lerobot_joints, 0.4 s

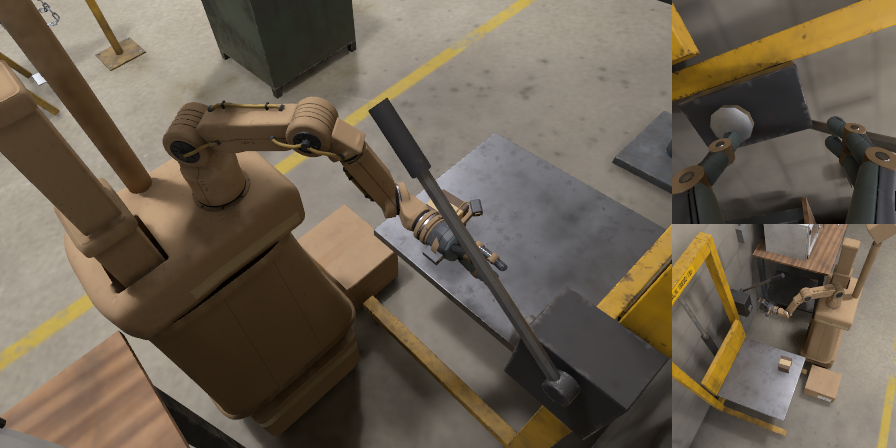R joints 53 73 77 63 -79 19, 274 -513 949, 0 -100 0, -26 0 96, 74, tips 0 -45 122, 10 43 123, -10 43 123. Torso joints 442. Camera -92 -675 1619, 30 51 -80, 76 -64 -12
{"j1.pos": 53.2, "j2.pos": 73.4, "j3.pos": 77.3, "j4.pos": 63.0, "j5.pos": -79.0, "j6.pos": 19.2, "grip.pos": 70, "thumb_x.pos": 0.0, "thumb_y.pos": -44.8, "thumb_z.pos": 122.2, "index_x.pos": 9.7, "index_y.pos": 43.2, "index_z.pos": 123.3, "middle_x.pos": -9.7, "middle_y.pos": 43.2, "middle_z.pos": 123.2, "t1.pos": 441.9}

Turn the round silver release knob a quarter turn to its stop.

{"j1.pos": 53.2, "j2.pos": 71.6, "j3.pos": 79.0, "j4.pos": 63.0, "j5.pos": -78.9, "j6.pos": 19.1, "grip.pos": 70, "thumb_x.pos": 0.0, "thumb_y.pos": -44.9, "thumb_z.pos": 122.2, "index_x.pos": 9.7, "index_y.pos": 43.3, "index_z.pos": 123.1, "middle_x.pos": -9.7, "middle_y.pos": 43.4, "middle_z.pos": 123.2, "t1.pos": 394.1}
